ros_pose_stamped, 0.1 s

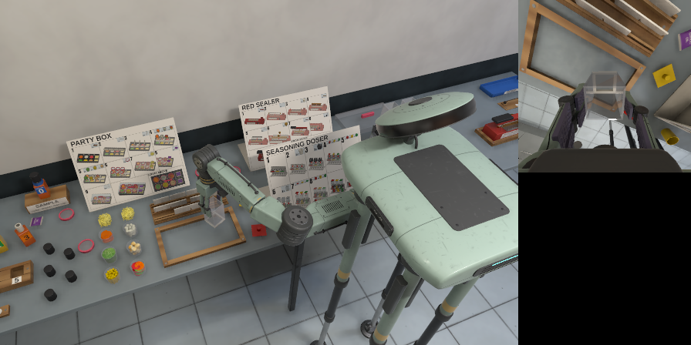R 450 522 929, -1 -1 -100, 46 -89 0, 55. Base. Camera -503 708 2107, 64 -25 -72, -36 -93 0
pose: {position: {x: 0.4496, y: 0.5218, z: 0.9286}, orientation: {x: 0.971, y: 0.238, z: -0.007, w: 0.002}}
gripper: {position: 0.0554}
base: {forward: 0.0000, left: 0.0000, turn_left: 0.000}

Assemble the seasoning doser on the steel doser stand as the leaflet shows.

pose: {position: {x: 0.4710, y: 0.4897, z: 0.9395}, orientation: {x: 0.975, y: 0.221, z: -0.024, w: 0.006}}
gripper: {position: 0.0530}
